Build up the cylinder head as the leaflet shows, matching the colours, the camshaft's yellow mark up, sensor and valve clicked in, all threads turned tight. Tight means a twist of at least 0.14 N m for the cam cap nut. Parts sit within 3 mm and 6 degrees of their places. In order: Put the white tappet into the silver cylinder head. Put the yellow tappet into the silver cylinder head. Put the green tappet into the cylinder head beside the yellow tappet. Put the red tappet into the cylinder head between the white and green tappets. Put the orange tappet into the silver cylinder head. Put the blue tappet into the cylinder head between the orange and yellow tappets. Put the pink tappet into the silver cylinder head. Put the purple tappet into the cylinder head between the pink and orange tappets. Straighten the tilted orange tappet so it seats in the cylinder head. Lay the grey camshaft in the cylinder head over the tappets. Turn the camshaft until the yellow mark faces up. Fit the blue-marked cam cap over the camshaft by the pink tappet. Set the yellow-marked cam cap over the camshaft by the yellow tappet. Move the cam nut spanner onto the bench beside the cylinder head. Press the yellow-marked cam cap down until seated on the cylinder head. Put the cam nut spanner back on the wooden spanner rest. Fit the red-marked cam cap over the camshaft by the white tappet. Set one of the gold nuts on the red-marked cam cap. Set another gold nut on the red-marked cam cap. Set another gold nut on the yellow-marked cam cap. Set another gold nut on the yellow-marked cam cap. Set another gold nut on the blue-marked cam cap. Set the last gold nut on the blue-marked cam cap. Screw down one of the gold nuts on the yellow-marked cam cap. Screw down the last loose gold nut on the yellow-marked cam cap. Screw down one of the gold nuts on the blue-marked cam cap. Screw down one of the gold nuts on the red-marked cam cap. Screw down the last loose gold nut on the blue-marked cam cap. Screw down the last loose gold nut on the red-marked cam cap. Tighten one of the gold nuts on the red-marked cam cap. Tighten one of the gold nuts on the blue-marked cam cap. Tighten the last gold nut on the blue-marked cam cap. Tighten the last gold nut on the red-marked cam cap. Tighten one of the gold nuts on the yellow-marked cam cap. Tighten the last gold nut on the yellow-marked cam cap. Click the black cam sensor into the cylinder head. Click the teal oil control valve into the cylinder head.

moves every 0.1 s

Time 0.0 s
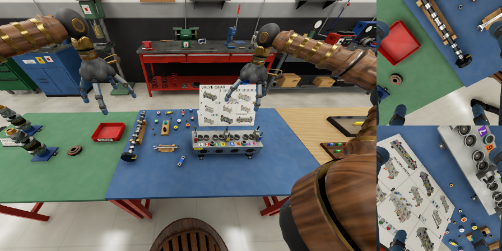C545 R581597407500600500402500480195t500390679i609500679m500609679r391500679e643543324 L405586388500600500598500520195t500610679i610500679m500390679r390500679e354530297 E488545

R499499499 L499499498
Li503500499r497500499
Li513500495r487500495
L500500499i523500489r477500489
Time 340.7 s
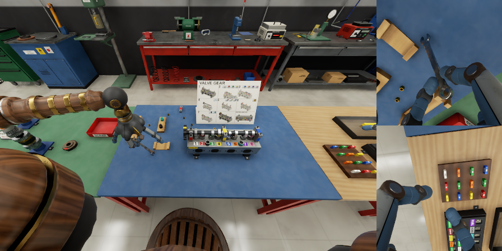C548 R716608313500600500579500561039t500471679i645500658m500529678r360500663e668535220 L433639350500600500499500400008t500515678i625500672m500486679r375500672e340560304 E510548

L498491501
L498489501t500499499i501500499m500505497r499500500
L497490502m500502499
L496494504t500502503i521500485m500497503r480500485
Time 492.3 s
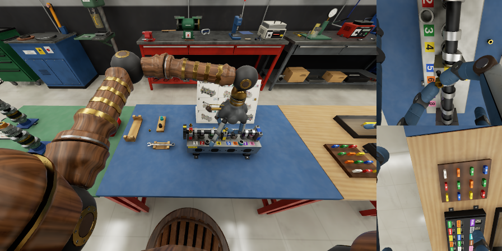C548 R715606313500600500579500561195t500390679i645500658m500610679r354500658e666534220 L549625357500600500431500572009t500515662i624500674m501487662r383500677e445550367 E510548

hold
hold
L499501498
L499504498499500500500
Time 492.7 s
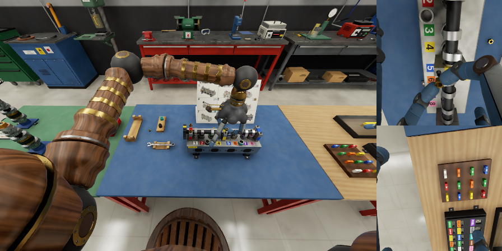C548 R715606313500600500579500561195t500390679i645500658m500610679r354500658e666534220 L549625356501600500431500572009t500515662i624500674m501487662r383500677e445550368 E510548

L499506498
L499506499
L499505499e503502501
L499505499e503501501
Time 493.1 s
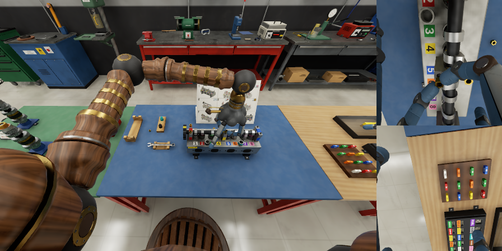C548 R715608313500600500579500561195t500390679i645500658m500610679r354500658e667535220 L550630356501600499431501572009t500515662i624500674m501487662r383500677e445554368 E510548

L499506499
L499506499
L499502499
hold
hold
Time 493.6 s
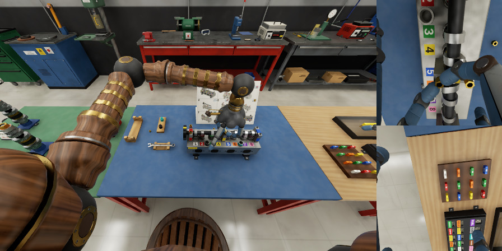C548 R715608313500600500579500561195t500390679i645500658m500610679r354500658e667535220 L550632356501600499431501572008t500515661i624500674m500487661r383500677e445555368 E510548

Lt500498499i503500498m500503498r501500500
L499499499t500499500i501500500m500501500r500501500
L499498499t500501500m500499500r499500500
L499496499t500502500m500498500r499500500
L499490499t500502499m500498499
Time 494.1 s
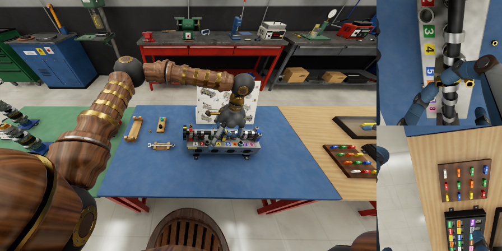C548 R715608313500600500579500561195t500390679i645500658m500610679r354500658e667535220 L550631356501600499431501572012t500517662i624500674m500486662r383501677e445554368 E510548

L498483500500501501500t500503499m500496499r499500499
L492479509500505503500t500504500i511500493m500494500r485500492
L484479521501510506500t500503501i513500492m500494501r483500490e500486498
L474487534500517511500i510500493m500496502r482500489e503488498
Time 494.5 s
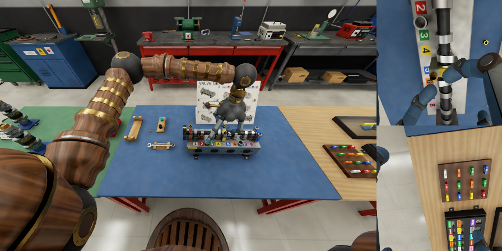C548 R715608313500600500579500561195t500390679i645500658m500610679r354500658e667535220 L546623361496600500437497577021t500521662i632500669m500480661r371500671e445550367 E510548

L468497544499524516500i508500494r487500490e509492498
L465507549496529519500i510500491r489500491e516498499
L464514550495531521500r492500493e523500499
L465519547494530521500e526493497
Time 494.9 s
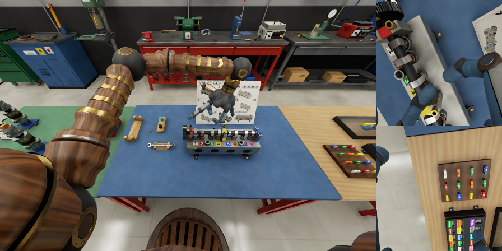C548 R715608313500600500579500561195t500390679i645500658m500610679r354500658e667535220 L531625382470595501475491596023t500521662i640500663m500479663r357500660e449547367 E510548

L467522543493526519500i505500496e527489495
L473523536494520515500e526495496
L480523527496514510500e519507499
L488521514498507505500i504500496e512513501
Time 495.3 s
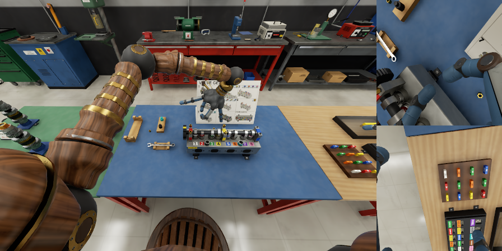C548 R715608313500600500579500561195t500390679i645500658m500610679r354500658e666535219 L519635398450587504507500600023t500521662i643500660m500479663r355500658e457545366 E510548

L495518504500503502500e509512501
L498510500i503500497
Li505500496
hold
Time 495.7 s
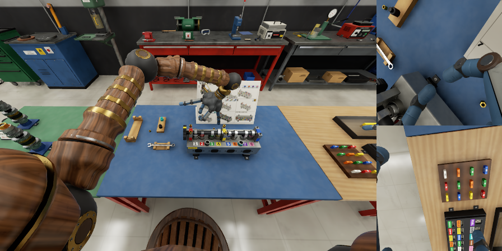C548 R715608313500600500579500561195t500390679i645500658m500610679r354500658e667535219 L518640399449586505510500600023t500521662i644500660m500479663r355500658e458548366 E510548

Li503500497
L499501499
L499506500500502500500
L498514500500505500500
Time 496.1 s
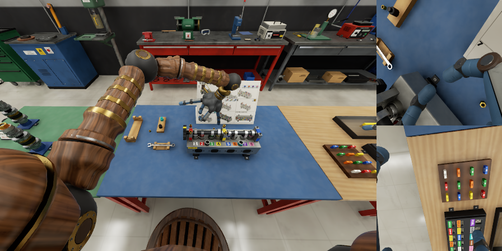C548 R715608313500600500579500561195t500390679i645500658m500610679r354500658e667535219 L518641400449586505511500599023t500521662i646500657m500479663r355500658e458549366 E510548

L498523500501507500500
L498528500501507500500e503515501
L499524500e506512500
L498517499
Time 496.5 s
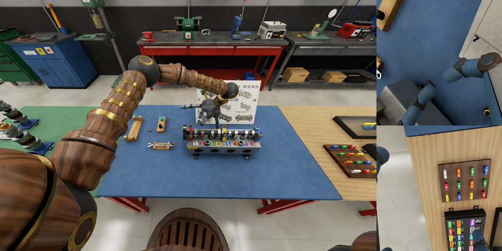C548 R715608313500600500579500561195t500390679i645500658m500610679r354500658e667535219 L518651400449585510519500598023t500521662i646500657m500479663r355500658e459554366 E510548

L497508500
L494502501500499499500
L490499502500497499500
L487499502500496500500
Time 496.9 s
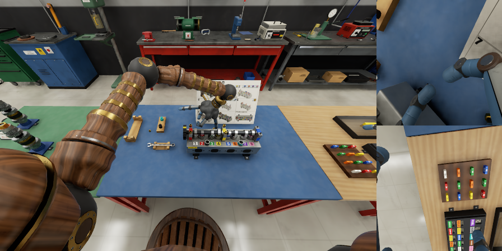C548 R715608313500600500579500561195t500390679i645500658m500610679r354500658e666535219 L516654401449586509517500598023t500521662i646500657m500479663r355500658e457555367 E510548

L485499503500496500500
L485499503500496500500
L484499502500497500500
L483499501500497500500e492499501
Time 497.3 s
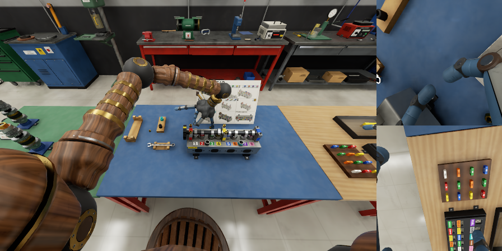C548 R715608313500600500579500561195t500390679i645500658m500610679r354500658e667535219 L510654402449586506512500599023t500521662i646500657m500479663r355500658e452555367 E510548

L483499501e491496500
L483499502500499500500
L484499502
L486499501
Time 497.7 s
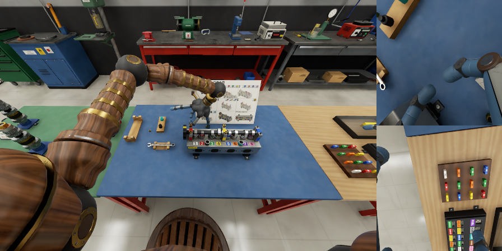C548 R715607313500600500579500561195t500390679i645500658m500610679r354500658e667535219 L503653403449586505510500600023t500521662i646500657m500479663r355500658e447553368 E510548

L488500500
L491500500
L494499500
hold
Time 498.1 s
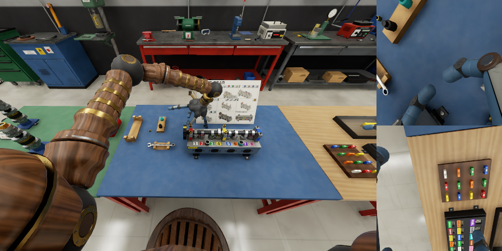C548 R715607313500600500579500561195t500390679i645500658m500610679r354500658e667535219 L499653404449586505510500600023t500521662i646500657m500479663r355500658e444553368 E510548

hold
hold
hold
L503500498500498500500
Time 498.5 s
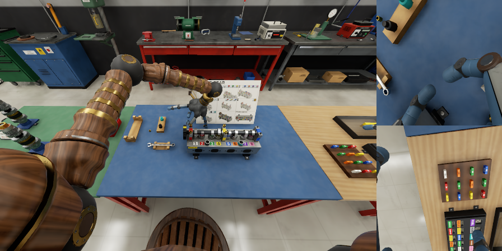C548 R715607313500600500579500561195t500390679i645500658m500610679r354500658e667535219 L499653404449586505510500600023t500521662i646500657m500479663r355500658e444553368 E510548

L506500498500497500500
L506499498500494500500
L505498499500492500500
L502499499500494500500
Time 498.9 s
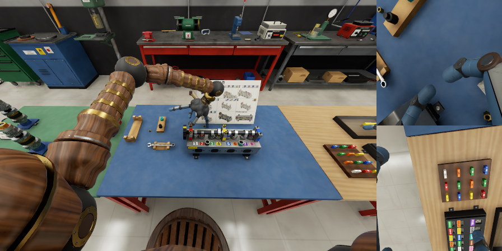C548 R715608313500600500579500561195t500390679i645500658m500610679r354500658e667535219 L502653403448586501501500600023t500521662i646500657m500479663r355500658e447555368 E510548

L499499500500496500500
L495499500e502500500
L493499499e499499500
L489500499e495499500
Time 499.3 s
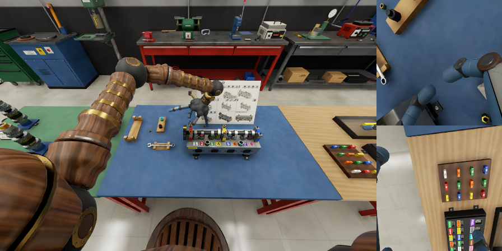C548 R715608313500600500579500561195t500390679i645500658m500610679r354500658e667535219 L501654403448585499498500600023t500521662i646500657m500479663r355500658e446555368 E510548

L487500499e492500500
L484499500e491498500
L482499501
L481499500
